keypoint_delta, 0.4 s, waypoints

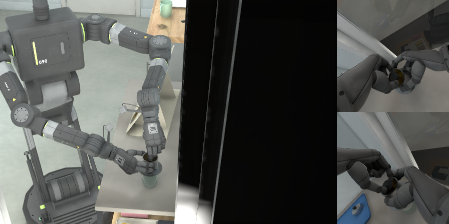R -40 1180 1274, 86 34 38, 40 0 -92, 52, tips 15 13 124, 24 80 126, 6 81 125, -10 43 56, -22 42 51. L -40 1152 1273, 0 100 2, -24 -2 97, 10, tips 14 -29 124, 17 -62 125, 7 -45 70, -10 -42 62, -22 -40 56. Base. Camera 1311, 2 60 80, 100 -3 0

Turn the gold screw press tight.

R500500500506500486494500513t502532493i499483497m499484496r500499500l501500500 L500500500503501491499501510t497480495i504516494m500500500r500500500l500500500 B500500500
